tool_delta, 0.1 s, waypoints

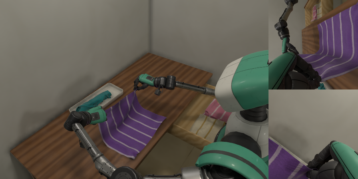R -19 766 977, -56 79 25, -69 -61 40, 0, tips 16 41 125, 24 48 125, 6 45 124, -10 43 56, -22 41 51. L -206 757 725, -23 72 66, -95 -1 -32, 0, tips 16 -43 124, 24 -48 125, 6 -44 124, -10 -43 56, -22 -42 51. Base. Camera 1708, -2 62 78, 100 4 0

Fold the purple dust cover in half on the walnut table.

R502468482501502500500t503531485i495486494m499488493r500500500l501499501 L524475483507503508500t503472486i495514494m499512492r500501500l501501500 B501500500
